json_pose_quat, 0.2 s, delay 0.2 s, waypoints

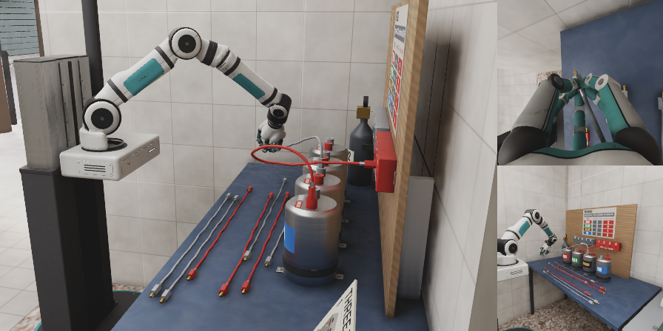R 524 452 139, -29 57 -77, 34 -69 -64, 12, tips 0 -12 145, 12 -4 146, 9 13 146, -9 12 145, -11 -4 146. Base. Camera 868 -1380 635, -21 93 -29, 97 23 0
{"arm": {"position": [0.524, 0.452, 0.139], "rotation": [0.329, -0.916, -0.214, 0.079], "gripper": 0.012, "thumb": [0.000, -0.012, 0.145], "index": [0.012, -0.004, 0.146], "middle": [0.009, 0.013, 0.146], "ring": [-0.009, 0.012, 0.145], "little": [-0.011, -0.004, 0.146]}, "base": [0.000, 0.000, 0.000]}

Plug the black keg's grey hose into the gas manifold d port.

{"arm": {"position": [0.524, 0.451, 0.141], "gripper": 0.000, "thumb": [0.000, -0.005, 0.140], "index": [-0.001, 0.001, 0.137], "middle": [0.001, 0.000, 0.137], "ring": [-0.001, 0.000, 0.138], "little": [0.002, 0.001, 0.137]}}
